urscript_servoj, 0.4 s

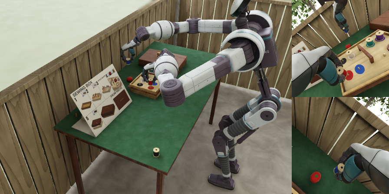R joints 102 19 -80 78 47 -68 52, 900 57 153, 0 -1 -100, 98 17 0, 24, tips 21 33 153, 30 80 155, 6 75 154. L joints 92 61 -80 129 38 -76 73, 631 202 126, 1 1 -100, -100 -1 -1, 23, tips 21 -36 153, 30 -81 155, 6 -77 154. Torso joints 450. Base. Camera -83 1699 1158, 37 -73 -58, -89 -45 1
servoj([1.7820, 0.3314, -1.3896, 1.3546, 0.8262, -1.1945, 0.9042]) # right
rq_move(204) # right
set_thumb([0.021, 0.033, 0.153]) # right
set_index([0.030, 0.080, 0.155]) # right
set_middle([0.006, 0.075, 0.154]) # right
servoj([1.6022, 1.0684, -1.3942, 2.2531, 0.6683, -1.3206, 1.2665]) # left
rq_move(205) # left
set_thumb([0.021, -0.036, 0.153]) # left
set_index([0.030, -0.081, 0.155]) # left
set_middle([0.006, -0.077, 0.154]) # left
set_torso([0.450])
set_base([0.000, 0.000, 0.0000])

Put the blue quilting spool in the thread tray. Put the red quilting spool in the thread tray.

servoj([1.7823, 0.3323, -1.3886, 1.3569, 0.8285, -1.1971, 0.9041]) # right
rq_move(235) # right
set_thumb([0.021, 0.042, 0.151]) # right
set_index([0.030, 0.075, 0.153]) # right
set_middle([0.006, 0.073, 0.153]) # right
servoj([1.5932, 1.0508, -1.3972, 2.2504, 0.6530, -1.3260, 1.2728]) # left
rq_move(236) # left
set_thumb([0.023, -0.047, 0.151]) # left
set_index([0.030, -0.072, 0.152]) # left
set_middle([0.006, -0.076, 0.153]) # left
set_base([0.000, 0.000, -0.0001])
